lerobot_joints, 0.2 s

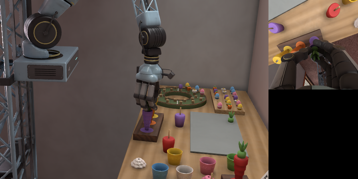R joints -22 33 -38 134 49 26 68, 509 -83 144, 1 0 -100, -55 -83 0, 18, tips 0 -16 174, 30 7 173, 0 26 179, -30 6 174. Torso joints 582. Base. Camera 416 -1494 636, 2 96 -29, 100 -1 3
{"j1.pos": -22.4, "j2.pos": 33.3, "j3.pos": -37.6, "j4.pos": 134.2, "j5.pos": 48.9, "j6.pos": 26.3, "j7.pos": 67.6, "grip.pos": 12, "thumb_x.pos": 0.0, "thumb_y.pos": -15.7, "thumb_z.pos": 174.1, "index_x.pos": 30.3, "index_y.pos": 7.1, "index_z.pos": 173.5, "middle_x.pos": 0.0, "middle_y.pos": 25.8, "middle_z.pos": 179.3, "ring_x.pos": -30.3, "ring_y.pos": 6.0, "ring_z.pos": 173.6, "t1.pos": 582.3, "forward.pos": 0.0, "left.pos": 0.0, "turn_left.pos": 0.0}

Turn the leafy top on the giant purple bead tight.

{"j1.pos": -24.7, "j2.pos": 34.7, "j3.pos": -40.5, "j4.pos": 134.1, "j5.pos": 52.1, "j6.pos": 28.2, "j7.pos": 77.7, "grip.pos": 2, "thumb_x.pos": 0.0, "thumb_y.pos": -1.4, "thumb_z.pos": 166.8, "index_x.pos": 30.3, "index_y.pos": 7.5, "index_z.pos": 173.9, "middle_x.pos": 0.0, "middle_y.pos": 0.7, "middle_z.pos": 170.2, "ring_x.pos": -30.3, "ring_y.pos": 6.4, "ring_z.pos": 173.5, "t1.pos": 582.0, "forward.pos": -0.1, "left.pos": 0.0, "turn_left.pos": 0.0}
